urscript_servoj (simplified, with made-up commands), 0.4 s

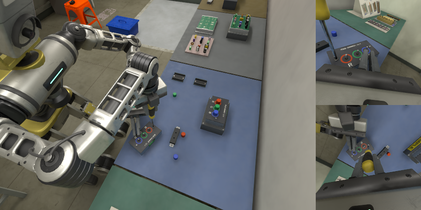R joints 99 13 -84 86 -82 98 -57, 436 1 873, 0 0 -100, 74 67 0, 24. L joints 46 44 -79 122 -143 19 17, 375 -43 745, 33 -89 -33, -94 -35 0, 6. Torso joints 234. Base. Camera 561 -324 1382, -17 56 -81, 97 23 -4
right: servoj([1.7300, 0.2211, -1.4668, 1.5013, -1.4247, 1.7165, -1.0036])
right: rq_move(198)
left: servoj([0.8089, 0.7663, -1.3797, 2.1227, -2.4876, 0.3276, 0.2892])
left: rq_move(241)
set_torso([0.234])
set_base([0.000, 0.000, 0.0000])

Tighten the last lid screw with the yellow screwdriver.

right: servoj([1.7449, 0.2268, -1.4950, 1.5054, -1.4085, 1.6910, -0.2879])
right: rq_move(255)
left: servoj([0.8126, 0.7653, -1.3852, 2.1186, -2.4835, 0.3357, 0.2887])
left: rq_move(236)
